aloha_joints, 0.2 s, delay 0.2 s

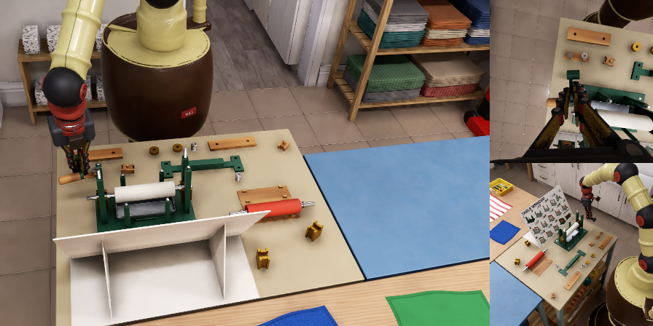R joints 49 29 24 78 -6 60 -33, 409 -472 140, -20 8 -98, 21 98 4, 7. Torso joints 288. Base. Camera 1307 -782 1017, -53 51 -68, 62 78 11
[0.852, 0.513, 0.415, 1.360, -0.110, 1.044, -0.584, 0.05, 0.288, 0.000, 0.000, 0.000]

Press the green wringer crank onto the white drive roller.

[0.857, 0.806, 0.307, 1.046, -0.109, 1.184, -0.442, 0.00, 0.288, 0.000, 0.000, 0.000]
